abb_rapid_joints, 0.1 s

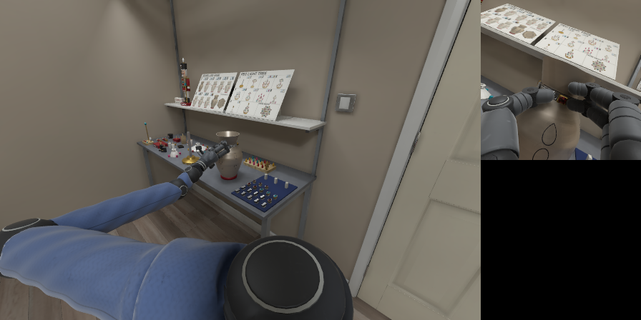R joints 82 -3 102 109 -26 0 -10, 476 -986 970, -19 -94 28, -88 29 37, 21, tips 0 -23 159, 15 21 160, -15 21 161. Torso joints 431. Base. Head -72 22. Camera 84 -93 1284, 28 -88 -38, -95 -31 0
MoveAbsJ [81.7,-3.5,101.8,108.6,-26.0,-0.2,-10.3], vmax, fine, tool0;
g_MoveTo 21.0;
Set_thumb [0.0,-22.7,158.8];
Set_index [15.2,20.6,160.1];
Set_middle [-15.2,20.9,160.5];
Set_torso [431.1];
Set_base [0.0,0.0,0.0];
Set_head [-72.2,22.3];

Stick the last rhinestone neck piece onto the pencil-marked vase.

MoveAbsJ [81.9,-3.4,101.7,110.0,-25.7,-3.5,-9.2], vmax, fine, tool0;
g_MoveTo 21.6;
Set_thumb [0.0,-22.4,158.7];
Set_index [15.2,20.8,160.3];
Set_middle [-15.2,20.7,159.5];
Set_head [-72.1,22.4];
